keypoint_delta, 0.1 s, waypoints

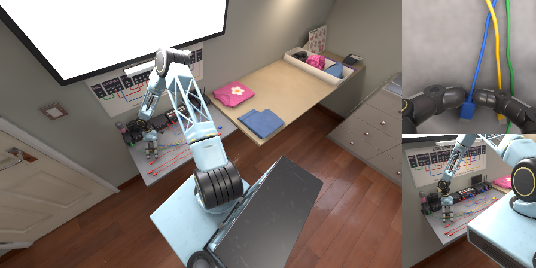R -366 988 607, 1 100 -9, 9 -9 -99, 8, tips 0 -17 158, 30 123 159, 0 14 160, -30 119 162. Base. Camera 993, 0 81 59, 100 0 0

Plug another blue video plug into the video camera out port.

R500500500500499492499501509t500504500i500502498m500494500r500506494 B500500500
